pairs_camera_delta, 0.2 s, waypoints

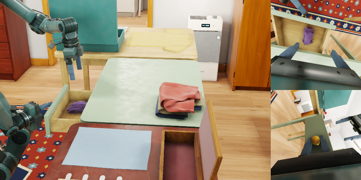R -369 79 1568, 65 -32 69, 1 -90 -43, 28. L -260 -79 1570, 9 90 42, 10 -43 90, 109. Base. Camera 1414, 0 -90 -43

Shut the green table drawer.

R: position x=+18 y=+0 z=-4 rotation rx=+0.0 ry=+4.5 rz=+2.2 grip=-28 | L: position x=+0 y=+0 z=+0 | base forward=+0 left=+0 turn_left=+0.0
